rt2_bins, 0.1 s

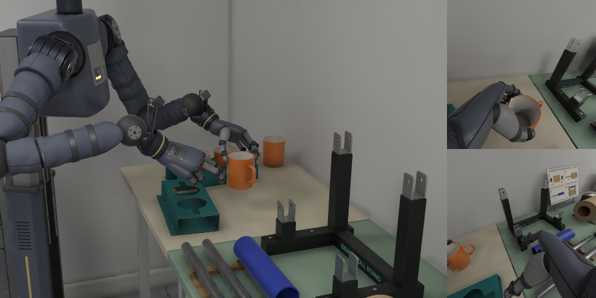R 448 -278 1061, 22 63 -74, 94 -34 0, 96, tips 15 -13 123, 24 106 124, 7 106 125, -10 41 66, -21 39 60. L 528 -5 1009, 27 -65 -71, -93 -38 0, 72, tips 15 -5 125, 20 -91 125, 3 -92 125, -12 -88 122, -28 -90 109. Base. Camera 645 -1746 1622, -9 94 -32, 100 10 0

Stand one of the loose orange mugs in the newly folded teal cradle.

0 128 128 128 128 128 128 0 128 128 128 128 128 128 128 128 128 128 128 128 128 128 128 115 119 128 129 128 119 103 128 128 128 128 128 128 128 128 128 128 128 128 128 128 128 128 128 128
